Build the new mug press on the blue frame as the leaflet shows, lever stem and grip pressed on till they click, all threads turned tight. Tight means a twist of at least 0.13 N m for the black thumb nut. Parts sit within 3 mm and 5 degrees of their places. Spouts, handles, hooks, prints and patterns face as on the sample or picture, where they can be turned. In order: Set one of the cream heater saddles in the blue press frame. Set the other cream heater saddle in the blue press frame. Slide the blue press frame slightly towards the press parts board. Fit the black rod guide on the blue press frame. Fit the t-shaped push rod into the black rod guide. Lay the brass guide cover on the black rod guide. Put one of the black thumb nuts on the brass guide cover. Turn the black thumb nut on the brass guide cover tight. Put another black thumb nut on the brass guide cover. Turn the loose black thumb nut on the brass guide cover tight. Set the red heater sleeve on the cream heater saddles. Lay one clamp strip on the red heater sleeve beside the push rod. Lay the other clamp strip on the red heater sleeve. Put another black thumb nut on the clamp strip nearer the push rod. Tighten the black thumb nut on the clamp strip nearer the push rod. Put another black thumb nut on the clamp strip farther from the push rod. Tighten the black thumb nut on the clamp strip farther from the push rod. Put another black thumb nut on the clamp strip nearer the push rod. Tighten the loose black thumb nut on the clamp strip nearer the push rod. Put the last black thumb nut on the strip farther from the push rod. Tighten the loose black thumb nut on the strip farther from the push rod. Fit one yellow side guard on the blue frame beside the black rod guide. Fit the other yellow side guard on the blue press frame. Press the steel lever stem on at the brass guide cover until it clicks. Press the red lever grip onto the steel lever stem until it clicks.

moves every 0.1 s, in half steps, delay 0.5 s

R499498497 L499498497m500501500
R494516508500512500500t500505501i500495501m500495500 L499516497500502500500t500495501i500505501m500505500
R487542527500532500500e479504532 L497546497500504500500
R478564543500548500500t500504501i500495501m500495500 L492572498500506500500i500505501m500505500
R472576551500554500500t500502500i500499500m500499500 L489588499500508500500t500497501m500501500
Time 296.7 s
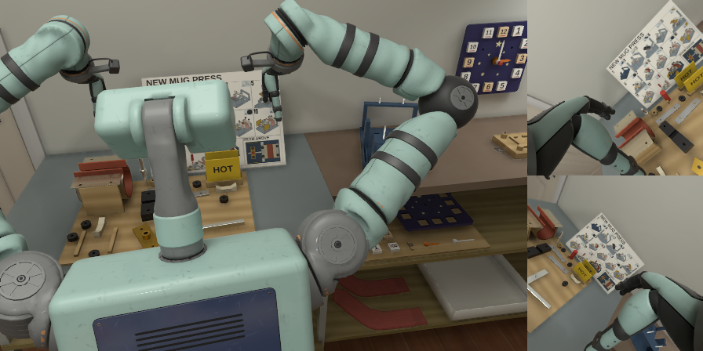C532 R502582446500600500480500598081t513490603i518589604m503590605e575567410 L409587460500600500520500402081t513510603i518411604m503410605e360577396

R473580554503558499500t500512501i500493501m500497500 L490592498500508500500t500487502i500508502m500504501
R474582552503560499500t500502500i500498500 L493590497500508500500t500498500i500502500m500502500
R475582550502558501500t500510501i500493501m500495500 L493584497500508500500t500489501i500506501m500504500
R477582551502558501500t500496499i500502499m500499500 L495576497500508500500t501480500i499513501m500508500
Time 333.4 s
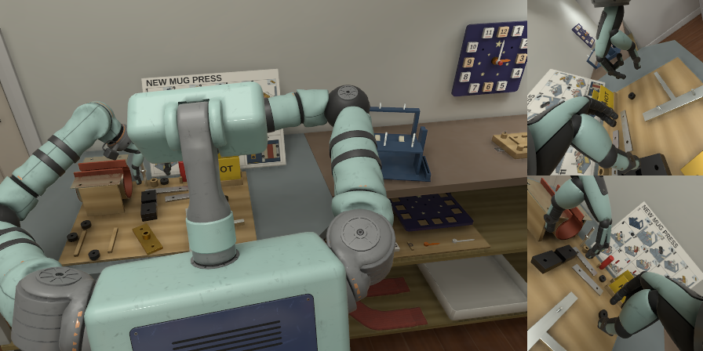C532 R458635461500600501478499598015t513520604i513558605m505536563e538582442 L425636469501600500415501447059t513496605i518425606m504424605e369620401

L502496496t500502500
Lt500502500
R500498500498502499500 L503498499
R500512500 L501510498
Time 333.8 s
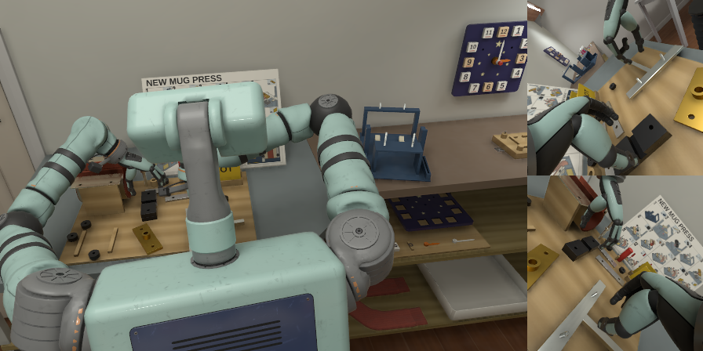C532 R455651452500600501478499598015t513520604i513558605m505536563e531588444 L418652475501600499403500476055t513493605i518426606m504426605e375628406

R500526500 L501522498499498502500
R501536498 L501528498
R501538498e496534509 L502528496
R502532496e494536508 L502524496
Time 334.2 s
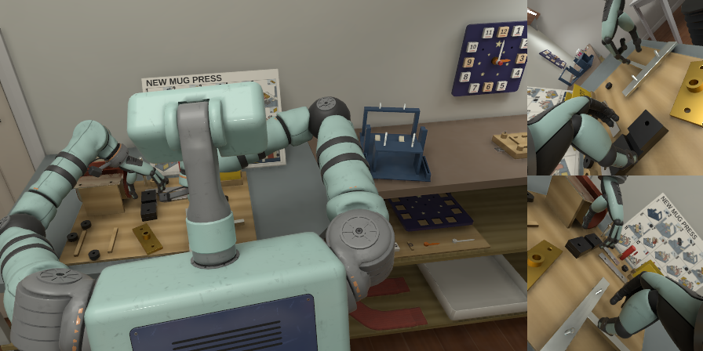C532 R455652451500600501478499598015t513520604i513558605m505536563e531589445 L418654475500600500402500478052t513492605i518428606m504428605e375629406

R502524496e497524505 L501518498
R501512498 L503508497
hold
hold
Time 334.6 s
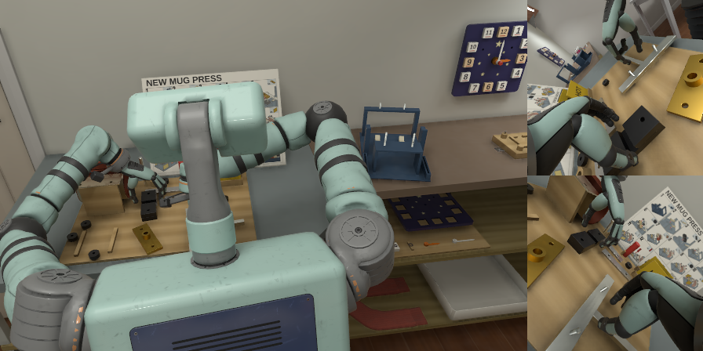C532 R455658452500600500479500598015t513520604i513558605m505536563e530592445 L418659476500600500403500477053t513493605i518428606m504428605e375632405

L501496498
Rt500503500i500497500 Lt500498500i500502500m500503500
Rt500505500i500495500 Lt500496500i500504500m500505500
Rt500505500i500495500 L501496498m500505500
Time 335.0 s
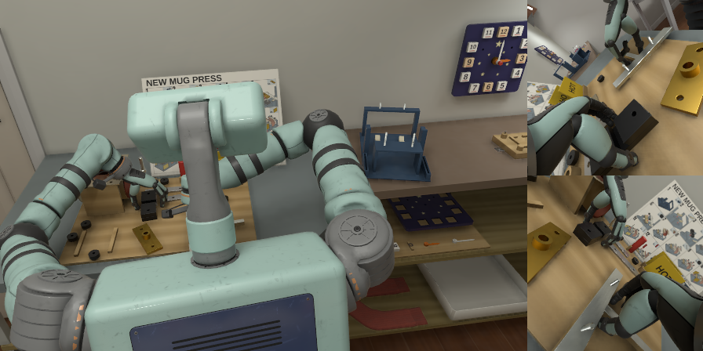C532 R455664452500600500479500598015t513520604i513558605m505536563e529596446 L418663476500600500403500477053t513493605i518428606m504428605e375634404

Rt500505500i500494500 Lt500496500i500504500m500505500
Rt500504500i500494500 Lt500496500i500505500m500505500
Rt500504500i501494500 Lt500496500i500505500m500505500
Rt500499500i501494500 Lt500496500i500505500m500506500
Rt500499500i501494500 Lt500496500i500506500m500506500
